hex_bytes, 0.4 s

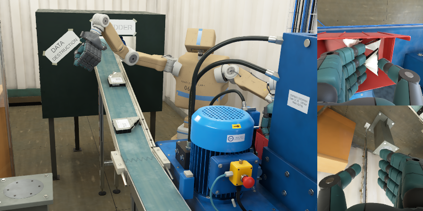R -412 344 1879, -35 84 -40, 74 -2 -67, 45, tips 0 -38 181, 43 33 184, 14 33 184, -14 33 184, -43 33 184. L 604 623 1564, 7 97 -24, 26 -25 -93, 29, tips 0 33 180, 43 -22 184, 14 -22 184, -14 -22 184, -43 -22 184. Camera 742, 1 29 96, 100 -3 0

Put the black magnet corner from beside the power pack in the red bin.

8047F87F7800800800B668008008008008008008008008008008008008008008007F77CE8DA7F783085EE8D800800800800800800800800800800800800800800800
